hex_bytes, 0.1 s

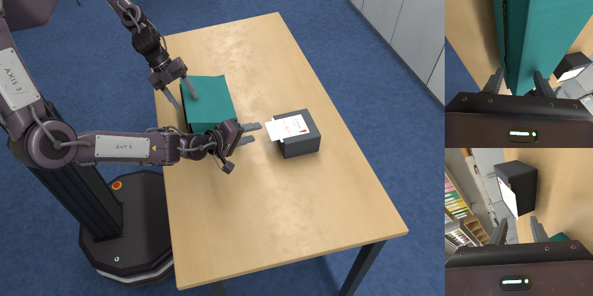R 6 767 667, 77 40 50, -41 91 -8, 43. L -200 740 801, 42 84 -36, 91 -37 18, 58. Base. Camera 860, -9 78 62, 99 11 0

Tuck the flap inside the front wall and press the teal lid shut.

7FF8007FB8008008009C081A7DD82C8E980B78A796800800800
